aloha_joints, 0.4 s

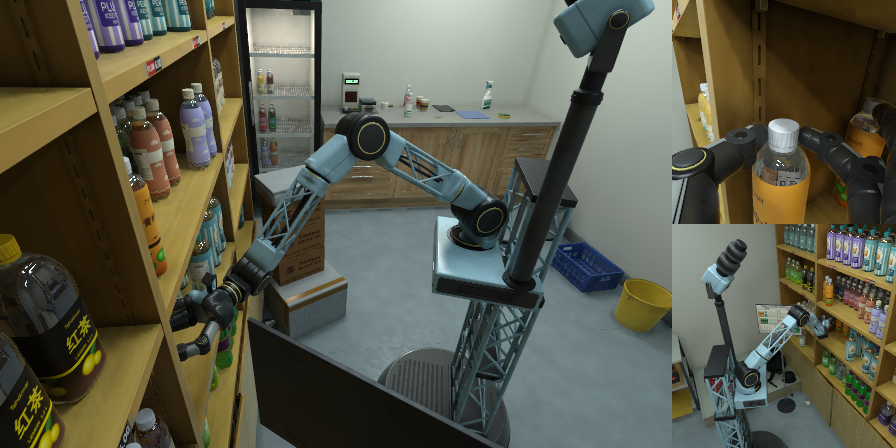R joints -28 52 15 89 -49 -54 110, 719 725 1207, 25 97 1, 97 -25 0, 26, tips 0 -27 176, 30 94 176, 0 23 178, -30 99 175. Torso joints 612. Base. Camera 274 1145 1832, 19 -83 -52, -97 -24 3
[-0.488, 0.914, 0.254, 1.547, -0.863, -0.938, 1.927, 0.17, 0.000, -0.027, 0.176, 0.030, 0.094, 0.176, 0.000, 0.023, 0.178, -0.030, 0.099, 0.175, 0.612, 0.000, 0.000, 0.000]

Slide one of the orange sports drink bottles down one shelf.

[-0.488, 0.916, 0.254, 1.546, -0.864, -0.939, 1.925, 0.21, 0.000, -0.031, 0.175, 0.030, 0.097, 0.175, 0.000, 0.027, 0.177, -0.030, 0.102, 0.173, 0.612, 0.000, 0.000, 0.000]
